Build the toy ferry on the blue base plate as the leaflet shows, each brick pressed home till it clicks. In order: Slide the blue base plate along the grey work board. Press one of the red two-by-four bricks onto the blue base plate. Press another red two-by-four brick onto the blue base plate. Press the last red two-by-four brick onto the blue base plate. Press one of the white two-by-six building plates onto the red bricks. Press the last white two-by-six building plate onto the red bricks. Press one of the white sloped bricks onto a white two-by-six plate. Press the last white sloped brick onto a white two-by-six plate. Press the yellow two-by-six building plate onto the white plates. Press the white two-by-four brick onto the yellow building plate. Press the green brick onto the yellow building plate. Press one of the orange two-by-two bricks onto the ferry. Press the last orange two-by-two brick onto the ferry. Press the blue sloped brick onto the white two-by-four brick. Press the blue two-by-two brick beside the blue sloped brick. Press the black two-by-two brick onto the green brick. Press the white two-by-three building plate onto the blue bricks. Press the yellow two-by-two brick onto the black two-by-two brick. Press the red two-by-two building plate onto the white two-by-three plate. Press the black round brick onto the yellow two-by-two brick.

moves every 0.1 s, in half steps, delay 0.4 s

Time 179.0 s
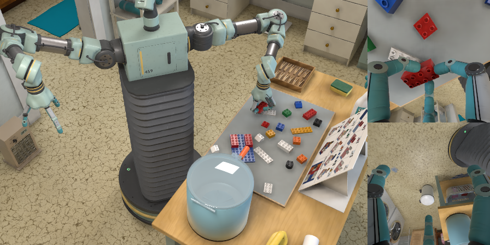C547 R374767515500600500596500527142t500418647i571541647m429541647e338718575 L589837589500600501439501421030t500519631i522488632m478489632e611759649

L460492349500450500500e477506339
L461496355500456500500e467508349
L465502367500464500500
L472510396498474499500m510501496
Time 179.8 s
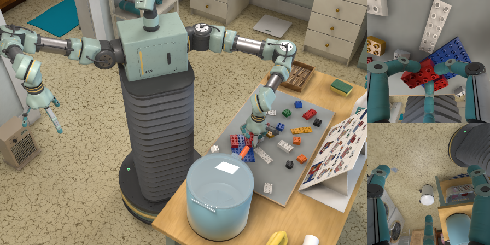C547 R374767515500600500596500527142t500418647i571541647m429541647e338718575 L576835538499600503493503400030t500519631i522488632m478489631e607762596

Li489503494
hold
L501498503
L501504503499498497500m510502495
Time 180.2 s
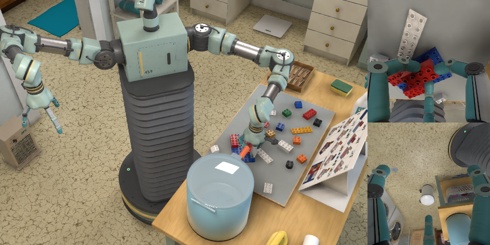C547 R373767515500600500596500527142t500418647i571541647m429541647e338718576 L574837530498600502499502400030t500519631i522488632m479488632e605764591

L503512502499494494500t500499499
L503522502498494492500
L503526502
L501526503499498497500i488502494
L501520503
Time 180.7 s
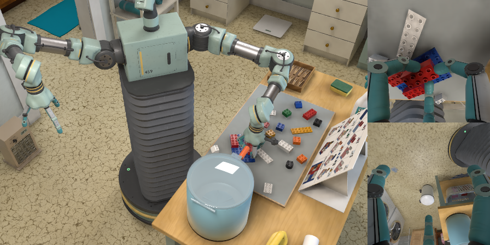C547 R374767515500600500596500527142t500418647i571541647m429541647e338718575 L574837530499600502499502400030t500519631i522488632m478488632e605764591

L501514503t500499500
L501506506i489502494
L501502506
L503500507
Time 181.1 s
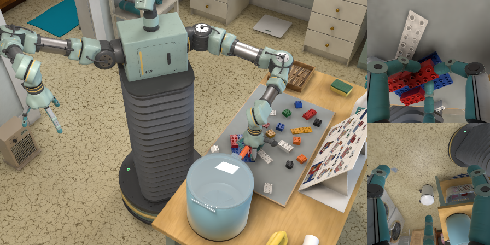C547 R373767515500600500596500527142t500418647i571541647m429541647e338718575 L574842530502600502502502400030t500519631i522488632m478489632e604766590

Li488502494
L501500506
L499500504
L498500503m511501495
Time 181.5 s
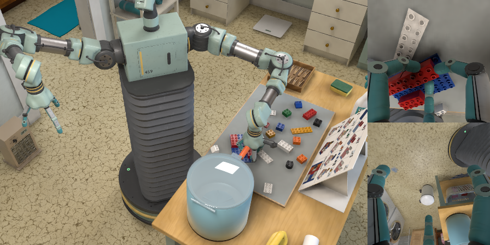C547 R374767515500600500596500527142t500418647i571541647m429541647e338718575 L574844530502600502502502400030t500519631i522488632m478489632e604767591

L497500501i489502494
L500500500
hold
L502500501
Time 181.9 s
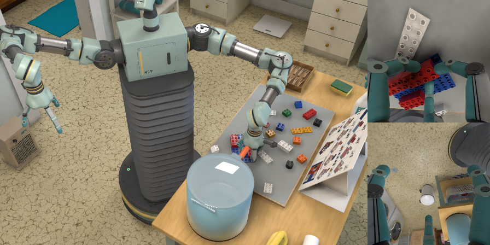C547 R373767515500600500596500527142t500418647i571541647m429541647e338718575 L574844531502600502502502400030t500519631i522488632m478489632e604767591

L501504503i488502494
L501508503
L501510503
hold
hold
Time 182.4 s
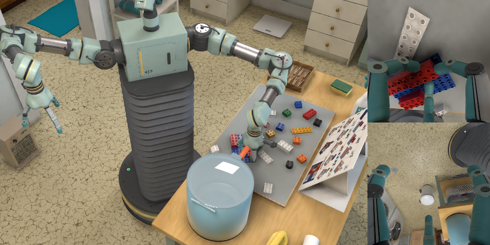C547 R373767515500600500596500527142t500418647i571541647m429541647e338718575 L574844531502600502502502400030t500519631i523488632m478488632e604767591

hold
L501502503t500499500i491502496m508501497
L501496503t500499500i497501499m503500499
L501486503t500501500i501500500m499500500
L499472504t500503500i502499500m498499500
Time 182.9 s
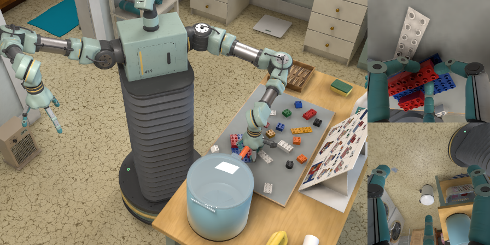C547 R373767515500600500596500527142t500418647i571541647m429541647e338718575 L574844531502600502502502400030t500519631i523488631m478488631e604767590

L501460513t500504500i503498500m497498500
L501456527t500506500i504497501m496497500
L501470559498500503500t500508501i502498501m498498501
L501486583497500505500
L501502573
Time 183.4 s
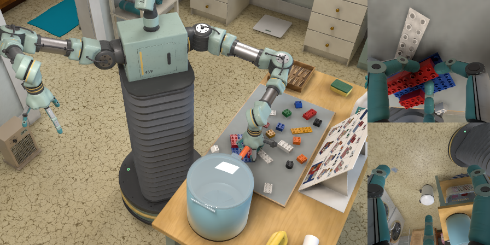C547 R374767515500600500596500527142t500418647i571541647m429541647e338718575 L574841531502600502502502400034t500521631i524487631m477487631e605766591

L502510543t500502500m500499500
L501514513
L500518500t500501500
L499524497
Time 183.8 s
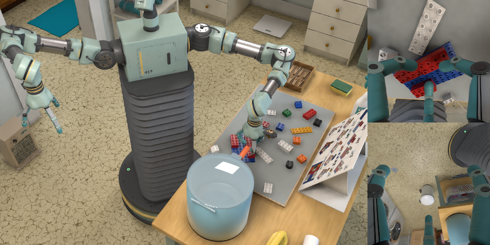C547 R373767515500600500596500527142t500418647i571541647m429541647e338718576 L574838540500600500502500400043t500529632i526485632m474485632e608764598

L500534500
L500542500
L499552502t500503503
L499548504t500505506
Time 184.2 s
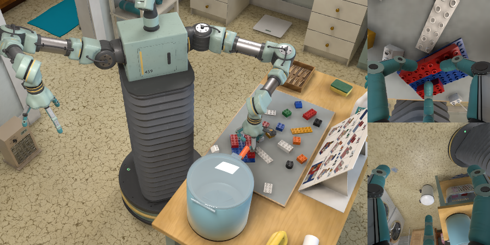C547 R374767515500600500596500527142t500418647i571541647m429541647e338718575 L574841543500600500502500400044t500530632i526485632m474485632e609766602

Lt500507509
Lt500508511
L502536511t500510512
Lt500511513
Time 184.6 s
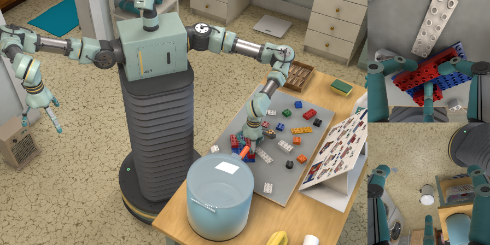C547 R373767515500600500596500527142t500418647i571541647m429541647e338718575 L574844541500600497502497400040t500525625i526485632m474485632e608768602

Lt500513514
L501508516t500516514i501499501m498499501
L501460520t500518515
L509424523512502501500t500519514
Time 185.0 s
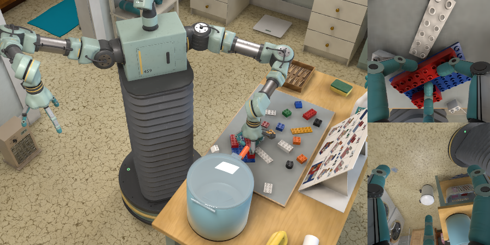C547 R373767515500600500596500527142t500418647i571541647m429541647e339718575 L574844541500600495502495400040t500524625i526485632m474485632e609768602

L522408517507506500500t500516509i501499500m499500500
L546414532504514501500t500500499
L580434557503526499500t500491494
L612454577500534500500t500489493
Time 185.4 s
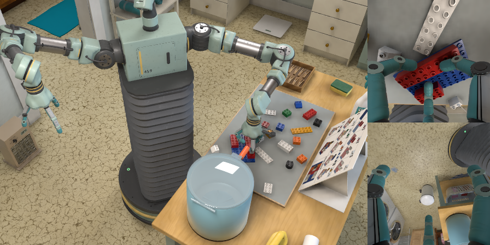C547 R374767515500600500596500527142t500418647i571541647m429541647e339718575 L575840543500600498502498400052t500539638i527485633m473484633e609765603

L632476588500542500500
L638492589500546500500
L638504589500550500500
L639512588501552498500
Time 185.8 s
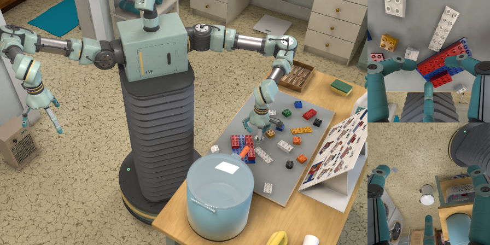C547 R373767515500600500596500527142t500418647i571541647m429541647e338718576 L586827550500600500489500401050t500535635i528484633m472484633e612759615

L636516588501552498500
L635520590501552498500
L635524590500550500500
L632528588500544500500
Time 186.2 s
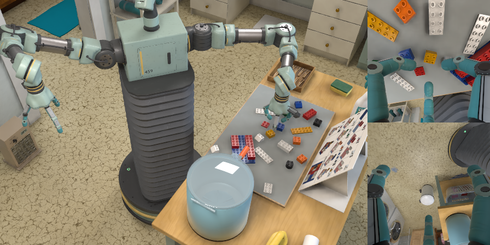C547 R374767515500600500596500527142t500418647i571541647m429541647e338718575 L610827565500600500463499407048t500532633i528484633m472484633e613758635

L624530580500538500500
L607530571499530497500
L584526555499522497500
L553520536
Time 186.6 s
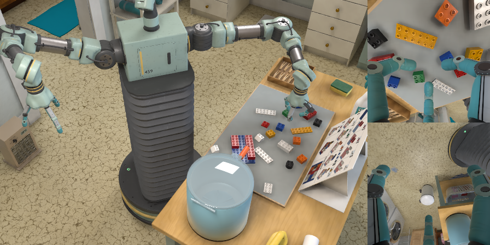C547 R374767515500600500596500527142t500418647i571541647m429541647e338718575 L630831578499600500440500420048t500532633i528484633m472484633e612759644

L525510520501506498500
L507502507
hold
hold
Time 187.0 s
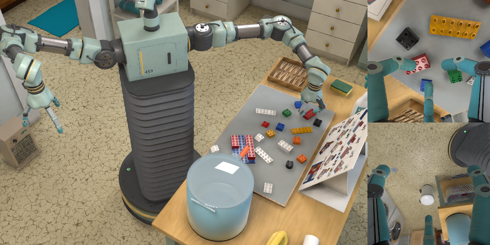C547 R374767515500600500596500527142t500418647i571541647m429541647e338718575 L649836589500600500427500432048t500532633i528484633m472484633e612759647

hold
hold
L497496501
L496496499
hold
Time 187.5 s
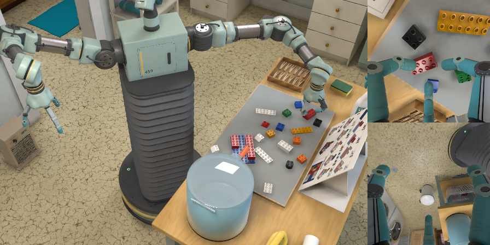C547 R374767515500600500596500527142t500418647i571541647m429541647e338718575 L650837590500600501426500432048t500532633i528484633m472484633e612759646

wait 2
L498512503498512499500
L499528504498520499500
L499542504500520500500
L499544504
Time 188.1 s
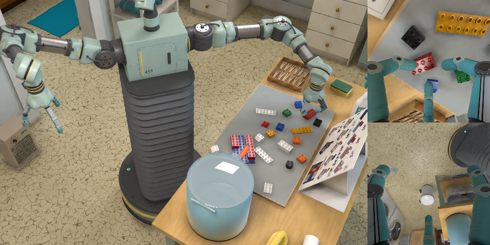C547 R374767515500600500596500527142t500418647i571541647m429541647e338718575 L649837590500600501427500432048t500532633i528484633m472484633e612759646

L499534502
L499522502
hold
hold
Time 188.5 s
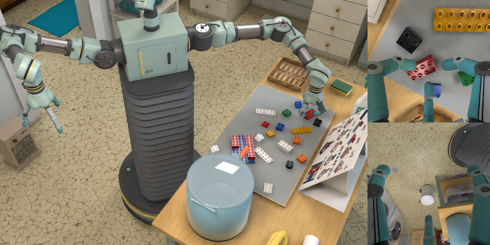C547 R374767515500600500596500527142t500418647i571541647m429541647e338718575 L650842590500600500421500439048t500532633i528484633m472484633e612760646

hold
hold
Lt500496499i496502500m504502500
hold
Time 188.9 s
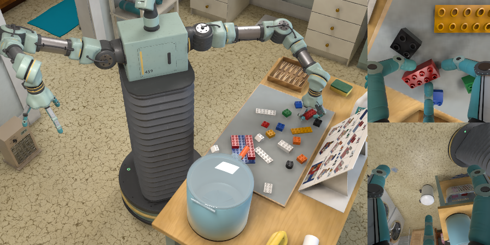C547 R374767515500600500596500527142t500418647i571541647m429541647e338718575 L650846590500600500420500440048t500532633i528484633m472484633e612761644

Li496503500m505503500
Li496503500m505503500
Lt500499500i496503500m505503500
Lt500494500i495502500m505503500
Li500499499m500500499
L497498501i500499499
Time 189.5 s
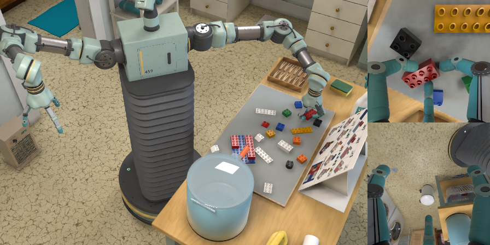C547 R374767515500600500596500527142t500418647i571541647m429541647e338718575 L650846590500600500420500440040t500529632i524486633m476486633e612761644

Lt500497500
Lt500497500
Lt500497500
Lt500501500
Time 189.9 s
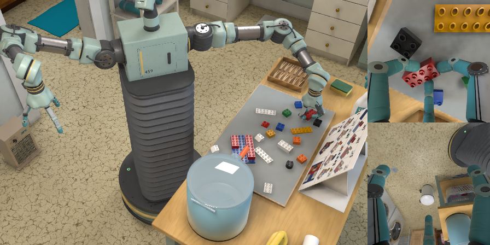C547 R374767515500600500596500527142t500418647i571541647m429541647e338718575 L650846590500600500420500440034t500523632i523487633m478488633e612761644

Lt500500499i495503498m505502498
Lt500497497i492505496m508504496
Li492505496m508504496
Lt500496498
L497494501i492503496m508503496
L486476493500496500500i491503496
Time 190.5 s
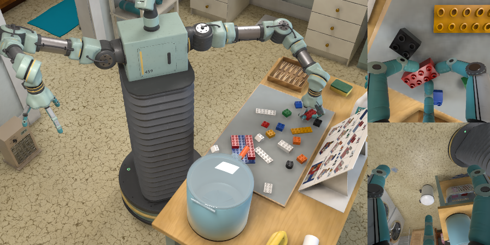C547 R374767515500600500596500527142t500418647i571541647m429541647e338718575 L649846590500600500420500440033t500522632i523487632m478488632e612761644

L468458480500492500500
L435446460500484500500m509503495
L405448440500478500500i491504495
L384458425500470500500i490504495
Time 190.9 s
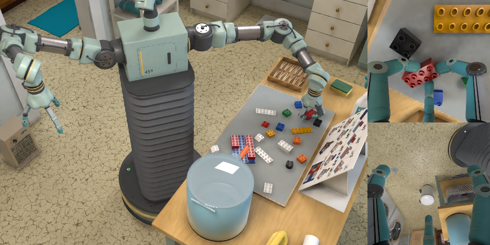C547 R374767515500600500596500527142t500418647i571541647m429541647e338718575 L649846590500600500420500440031t500521631i523488632m478489632e612761644

L376468420500466500500
L375476417500462500500
L374482419500460500500
L374488419500458500500
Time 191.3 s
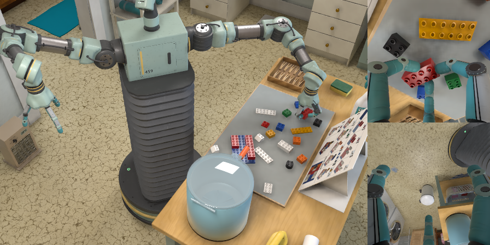C547 R374767515500600500596500527142t500418647i571541647m429541647e338718575 L641839585500600500425500434031t500521631i523488632m478489632e612760646

L372490418500458500500
L372494418499456502500i490503495e502504402
L372496418501456503500e496506393
L374498419501458503500
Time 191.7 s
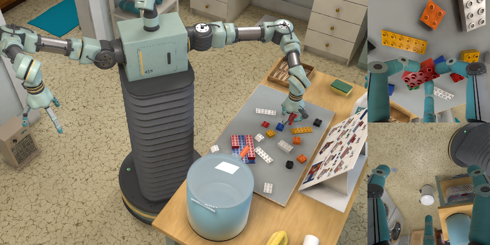C547 R374767515500600500596500527142t500418647i571541647m429541647e338718575 L617835569501600501443501418031t500521631i523488632m478489632e613760636

L374498419502458501500
L374502419500462500500m510503496
L374504419500464500500
L379506422499468502500
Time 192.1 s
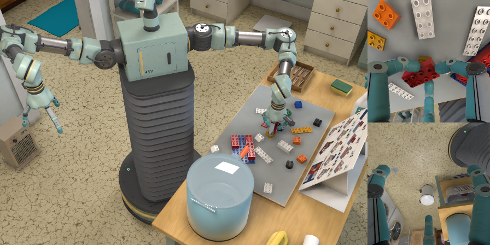C547 R374767515500600500596500527142t500418647i571541647m429541647e338718575 L598834556500600501462501407031t500521631i523488632m478489632e613761624

L389508429499474502500m510503495
L410510443499480502500i489503495
L433510459500488500500
L461506478m510502495
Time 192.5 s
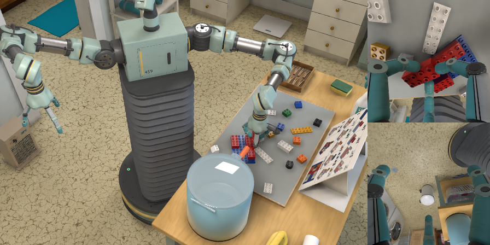C547 R374767515500600500596500527142t500418647i571541647m429541647e338718575 L577834542500600501484501401031t500520631i523488632m478489632e609764603

Li489503494
L497500501
Lt500497499
hold
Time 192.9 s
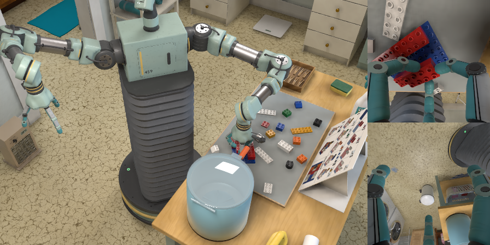C547 R373767515500600500596500527142t500418647i571541647m429541647e338718575 L559837531499600502498502400031t500520631i523488632m478489632e601769585

L502498501498498499500m511502494
hold
hold
L501498503500500500500t500498499
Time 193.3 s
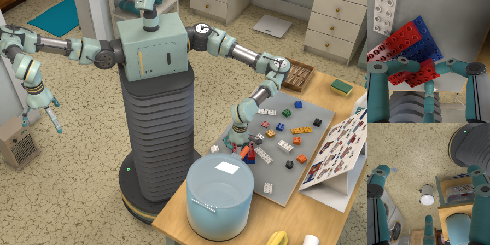C547 R373767515500600500596500527142t500418647i571541647m429541647e338718576 L558837530499600501498501400031t500520631i523488632m478489632e601769585

hold
L501500503
L501508498504502501500
L502518494506504502500
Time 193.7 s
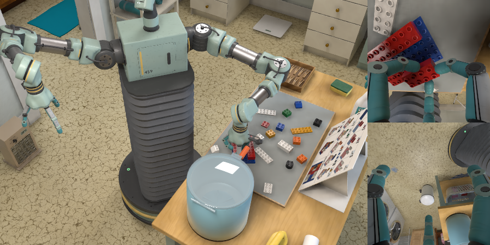C547 R373767515500600500596500527142t500418647i571541647m429541647e338718575 L558837530500600501499501400031t500520631i523488632m478489632e601769585

L502526494506504502500
L502528497
L502524501t500498500
L501516506
L500510507
Li488503494
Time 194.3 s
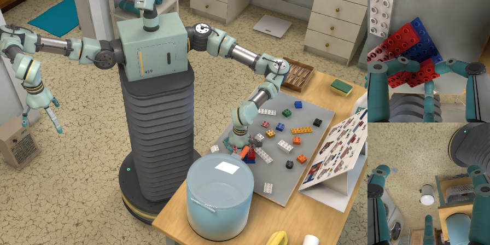C547 R373767515500600500596500527142t500418647i571541647m429541647e338718575 L558840529499600504497504400031t500520631i523488632m478489632e600771583

L503502507
hold
hold
L499500504i489503494
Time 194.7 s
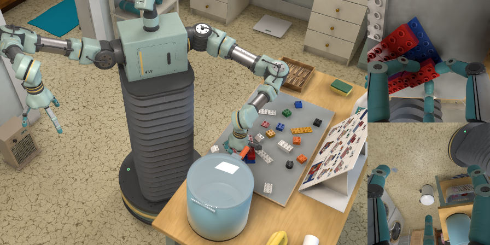C547 R373767515500600500596500527142t500418647i571541647m429541647e338718576 L558843529499600504497504400031t500520632i523488632m478489632e599772583

hold
L499498502m512502494
hold
L500498500
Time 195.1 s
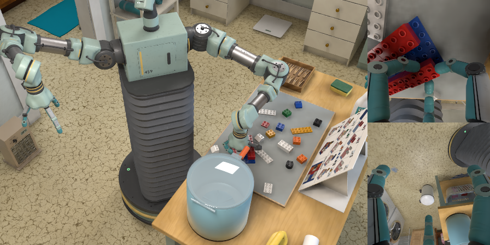C547 R373767515500600500596500527142t500418647i571541647m429541647e338718575 L558844530499600504497504400031t500520632i523488632m478489632e600772583

L500500500
L501502503t500499499
L501506503
L501508503i488503494
L501508503m511502494
hold
Lt500499500i488502495
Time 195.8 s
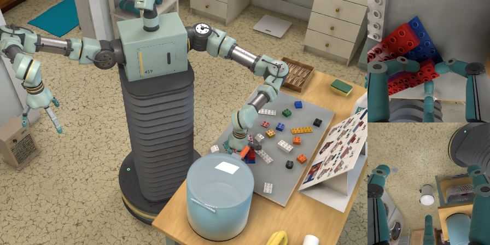C547 R373767515500600500596500527142t500418647i571541647m429541647e338718575 L558844530499600504497504400031t500520632i523488632m479488632e600772583

hold
Lm511502495
L501506503
L501504503i494501498m506501498
L501500503t500500499i499500500m501500500
L501490503t500502500i501499500m499499500
L501478503t500503500i502499500m497498500
L500466507t500504501i504498501m496498500
L500458517t500506500
L502464540496498499500t500506501i501499501m498499501
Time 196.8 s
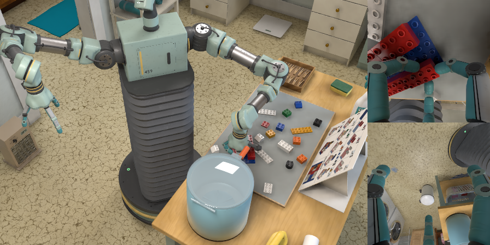C547 R373767515500600500596500527142t500418647i571541647m429541647e338718575 L558844530499600504497504400032t500521631i524487632m479488631e599773583

L504478573494494498500m499499501
L506496579491494499500t500503501m499499501
L504506558
L502512526
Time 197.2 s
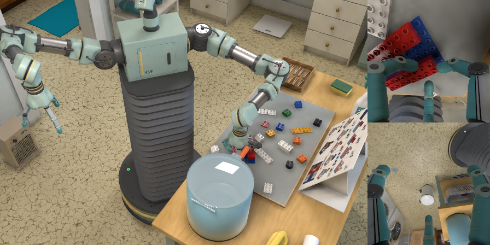C547 R373767515500600500596500527142t500418647i571541647m429541647e338718576 L558839531499600504497504400041t500526632i527486632m475486631e601769585

L499514504i500499500
L501520498
L501528498
L500538500
